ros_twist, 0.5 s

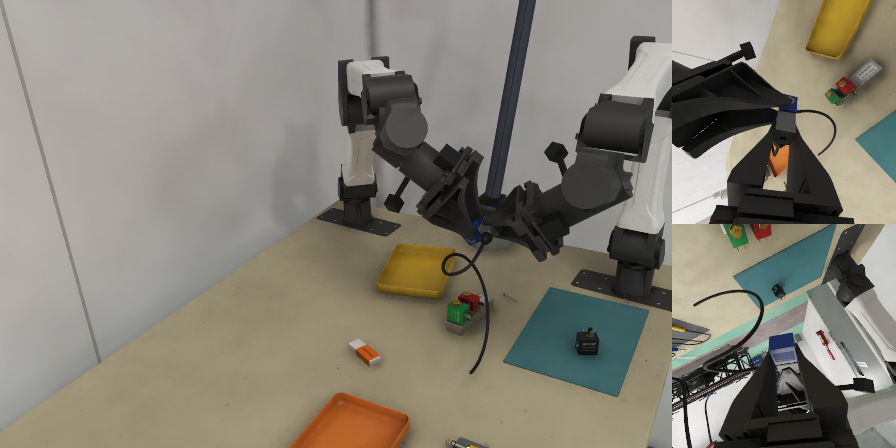R 340 116 204, -23 77 -59, -96 -7 29, 28. L 341 150 217, 22 -79 -58, -29 51 -81, 20. Camera 1158 494 648, -71 -56 -43, -59 80 -6

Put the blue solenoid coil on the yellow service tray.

right_twist: {linear: {x: -0.004, y: 0.006, z: 0.001}, angular: {x: 0.02, y: -0.01, z: 0.03}}
right_gripper: {position: 0.018}
left_twist: {linear: {x: -0.004, y: 0.006, z: 0.005}, angular: {x: 0.23, y: 0.00, z: -0.03}}
left_gripper: {position: 0.010}
